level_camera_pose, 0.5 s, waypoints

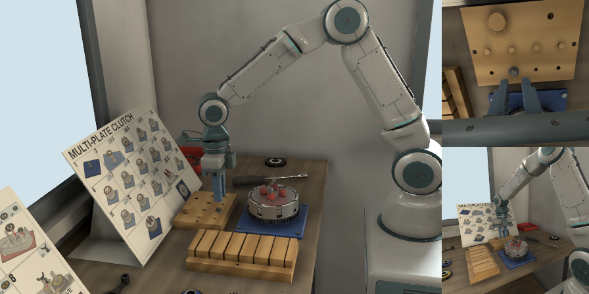R -32 510 1013, 2 100 0, 26 0 97, 18. Base. Camera 1402, -2 35 94, 100 6 0
R492627503502600500526500597018 B500500500

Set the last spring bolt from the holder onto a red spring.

R491631503501600500504499600019
